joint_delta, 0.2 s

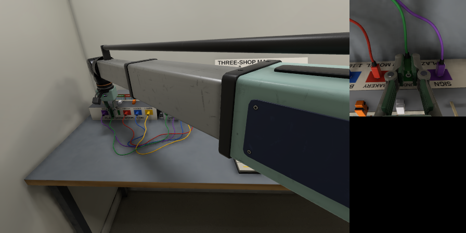R joints 49 86 241 244 -3 -82 41, 673 -725 56, 0 -8 -100, 100 1 0, 11. Torso joints 666. Base. Camera 333 -55 421, 6 -87 -49, -100 -5 -3

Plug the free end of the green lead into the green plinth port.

R505500506506500500494489
